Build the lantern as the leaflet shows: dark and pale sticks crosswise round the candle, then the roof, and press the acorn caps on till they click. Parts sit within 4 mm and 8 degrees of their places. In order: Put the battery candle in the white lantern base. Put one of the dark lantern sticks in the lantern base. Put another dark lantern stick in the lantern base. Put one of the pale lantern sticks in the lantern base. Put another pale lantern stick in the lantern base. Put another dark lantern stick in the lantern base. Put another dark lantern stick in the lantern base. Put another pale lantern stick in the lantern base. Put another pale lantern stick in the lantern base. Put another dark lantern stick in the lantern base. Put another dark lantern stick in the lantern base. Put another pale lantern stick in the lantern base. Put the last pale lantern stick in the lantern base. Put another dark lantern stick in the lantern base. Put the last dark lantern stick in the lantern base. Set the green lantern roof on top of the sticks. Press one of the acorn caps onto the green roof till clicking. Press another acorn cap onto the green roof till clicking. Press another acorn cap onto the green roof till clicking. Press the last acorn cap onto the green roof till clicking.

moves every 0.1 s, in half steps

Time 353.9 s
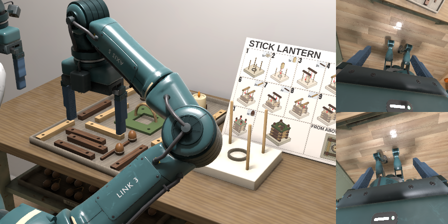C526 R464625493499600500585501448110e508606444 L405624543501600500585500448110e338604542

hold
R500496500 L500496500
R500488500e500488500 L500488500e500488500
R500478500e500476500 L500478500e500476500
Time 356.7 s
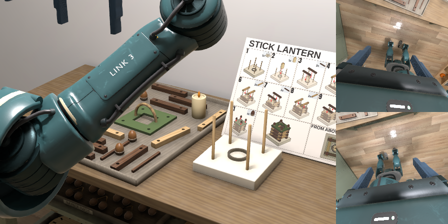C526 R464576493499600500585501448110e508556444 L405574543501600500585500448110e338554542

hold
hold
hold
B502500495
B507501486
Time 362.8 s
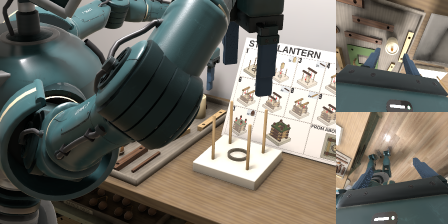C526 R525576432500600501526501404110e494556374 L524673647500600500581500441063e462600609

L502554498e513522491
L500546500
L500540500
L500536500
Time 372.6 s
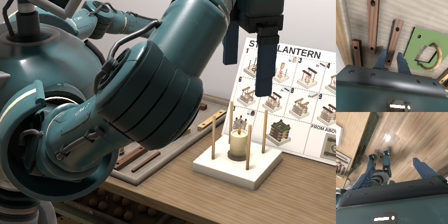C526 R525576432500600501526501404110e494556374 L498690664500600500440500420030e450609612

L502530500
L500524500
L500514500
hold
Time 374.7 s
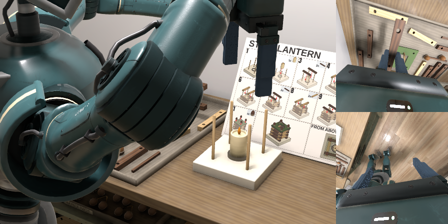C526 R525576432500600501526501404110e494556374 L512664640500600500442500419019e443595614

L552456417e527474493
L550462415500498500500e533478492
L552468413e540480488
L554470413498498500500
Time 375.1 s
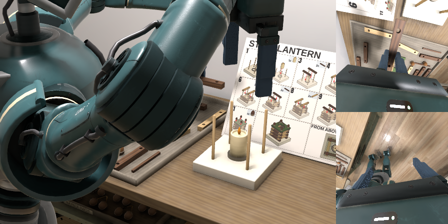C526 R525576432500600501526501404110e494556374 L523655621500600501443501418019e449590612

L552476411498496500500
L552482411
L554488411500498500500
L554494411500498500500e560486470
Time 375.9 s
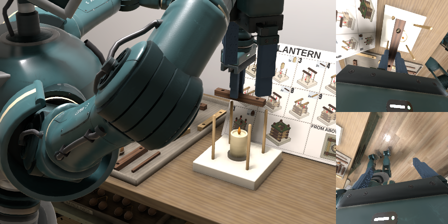C526 R525576432500600501526501404110e494556374 L544652586499600500446500416019e473587601

L515510474
hold
L500500500500500500500
hold
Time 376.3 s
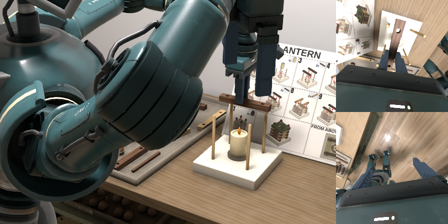C526 R525576432500600501526501404110e494556374 L547654581500600500447500415019e475587599

L502500504
L510502517
L519504528
L517506526500502500500
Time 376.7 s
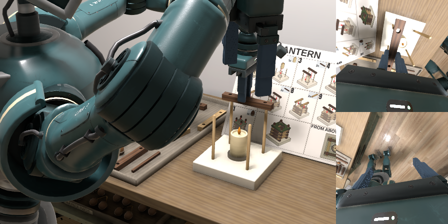C526 R525576432500600501526501404110e494556374 L550655585500600500447500416019e476588599

L510506517
L505508509
L502512502
L500516500
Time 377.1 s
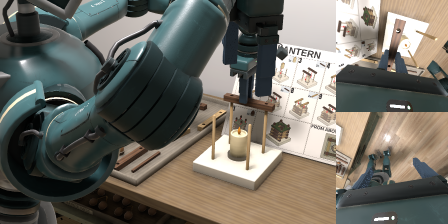C526 R525576432500600501526501404110e494556374 L551657587500600500446500416019e477589598

L500518500
hold
L500504502
hold
hold
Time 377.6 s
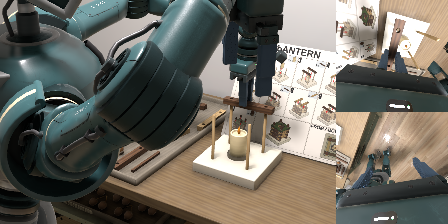C526 R525576432500600501526501404110e494556374 L551659587500600500446500416019e477590598

L500524500
L500550500
L500572502e511526495
L500584502
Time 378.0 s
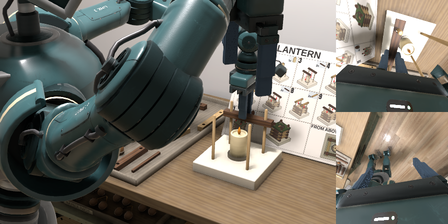C526 R525576432500600501526501404110e494556374 L551670587500600500446500416019e479594598

L500590502
L500586502
L498570500
L498552500
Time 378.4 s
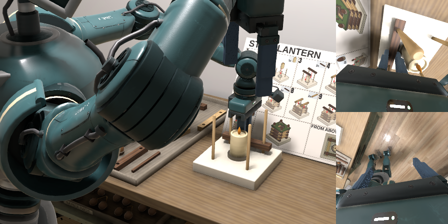C526 R525576432500600501526501404110e494556374 L551687587500600499446500416019e481603596

L498528502
hold
hold
hold
L498502502500500500514
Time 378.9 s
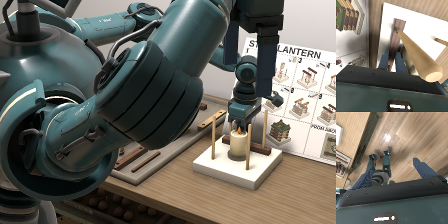C526 R525576432500600501526501404110e494556374 L551689587500600500446500416019e482605595

L498502502500500500505
L500500500
hold
L502484498
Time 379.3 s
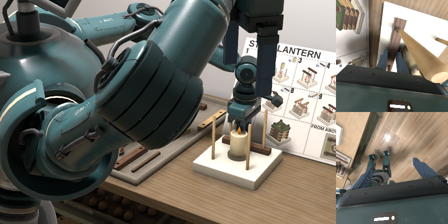C526 R525576432500600501526501404110e494556374 L551689587500600500446500416024e482605595

L500458498e497472506
L500432500e493460511
L500416500e491454509
L500410500
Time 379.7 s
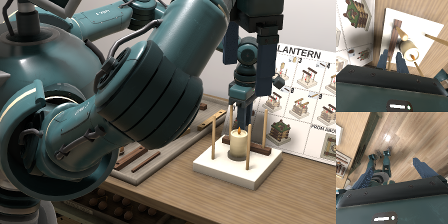C526 R525576432500600501526501404110e494556374 L551676587501600500446500416024e480598597

L500408500
L488414503500500502476
L465426508
L438450515
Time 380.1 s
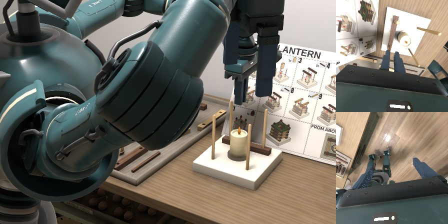C526 R525576432500600501526501404110e494556374 L545657588500600500446500416008e474590600

L411480522e416482547
L395504524
L391518524500502500500
L395528524
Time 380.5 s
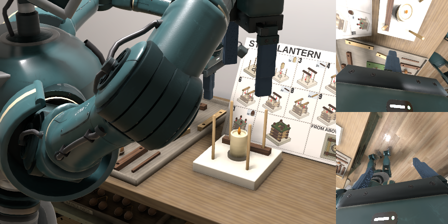C526 R525576432500600501526501404110e494556374 L523658593501600500445501416000e454589611

L395534524
L395534524
L395536522
L395540522
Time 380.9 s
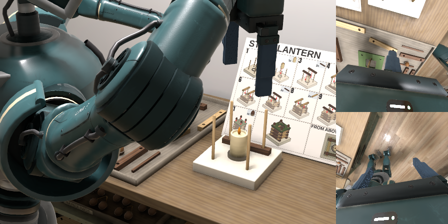C526 R525576432500600501526501404110e494556374 L501665598501600500445500416000e431596615

L397540523
L397540523
L397540523
L397542525500502502500e393536466
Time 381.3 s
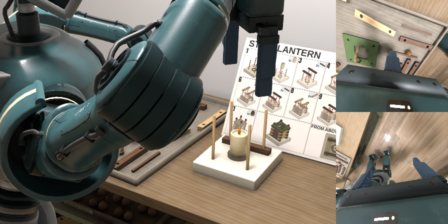C526 R525576432500600501526501404110e494556374 L479674603501600500445500416000e408603612

L399540523e398534458
L399540523e401532449
L395540522e404524441
L397538523e414514438
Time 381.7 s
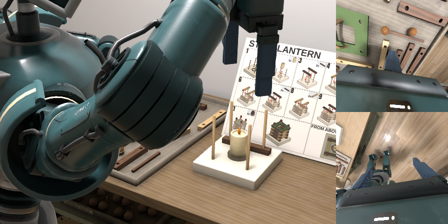C526 R525576432500600501526501404110e494556374 L457683608500600500445500417000e386610602

L395536524e421506435
L407530522e434498440
L426522516e453496452
L451512511e471498469
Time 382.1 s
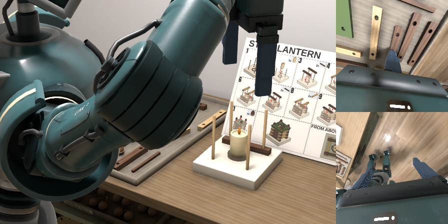C526 R525576432500600501526501404110e494556374 L439689613500600500445500417000e372610589

L479504506
hold
hold
L506512499500502500500
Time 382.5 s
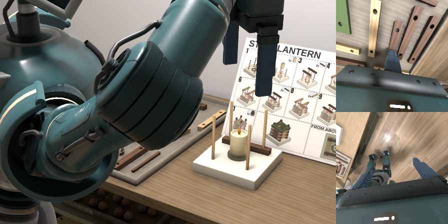C526 R525576432500600501526501404110e494556374 L437689613500600500445500417000e370610587

L512522497
L512526497500502500500
L506526499
L504516504
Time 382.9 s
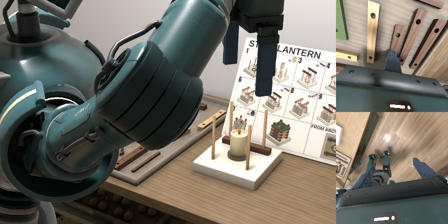C526 R525576432500600501526501404110e494556374 L439694613500600500443500418000e373610590

L505508509
L509508513
L507508511
L507508511
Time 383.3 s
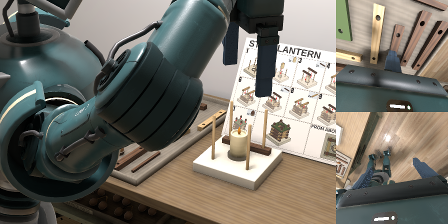C526 R525576432500600501526501404110e494556374 L441694614500600500443500418000e375610592

L503506508500500502529
L501496510500500500500e500506498
L496484504e491506489
L488476501
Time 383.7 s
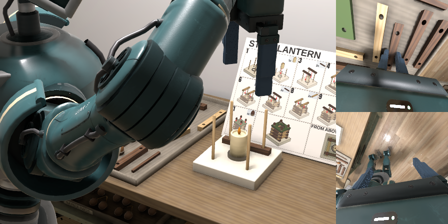C526 R525576432500600501526501404110e494556374 L441692616500600500443500418025e374611592

L484476500
L488488503
hold
hold
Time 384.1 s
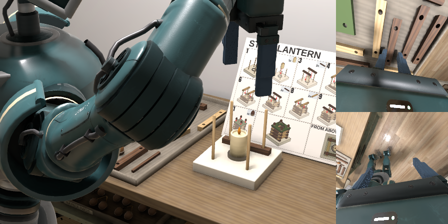C526 R525576432500600501526501404110e494556374 L438690616500600500443500418029e372610589

hold
L502512502
L504524504
L504528504
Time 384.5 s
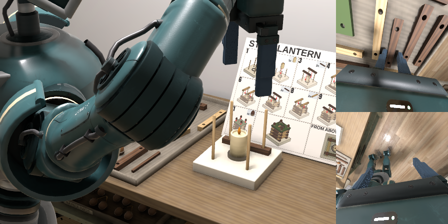C526 R525576432500600501526501404110e494556374 L439693617500600500443500418029e373611590

L502524500
L500514500
L500504500
hold
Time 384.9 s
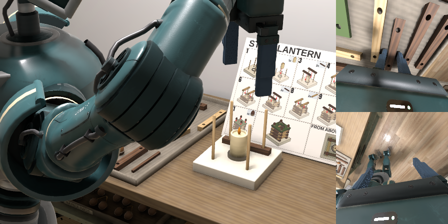C526 R525576432500600501526501404110e494556374 L439695617500600500443500418029e374611592

L500500500500500500471
L500500500
hold
hold
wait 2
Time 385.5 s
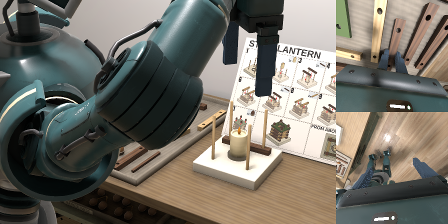C526 R525576432500600501526501404110e494556374 L439695617500600500443500418019e374611592

L506474497e496502496
L519446490500498500500e494498495
L543434475e513498511
L567436461e531498530
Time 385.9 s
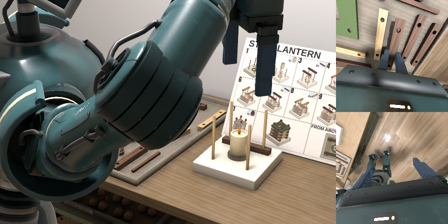C526 R525576432500600501526501404110e494556374 L442688615500600500444500417019e375610592

L582438453e547498544
L586442451e559492551
L588446449e570492554
L588448449500498500500
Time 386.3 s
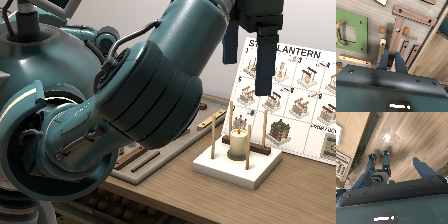C526 R525576432500600501526501404110e494556374 L462673603500600500444500417019e387609602

L586450449
L588452448
L590456448
L592458448
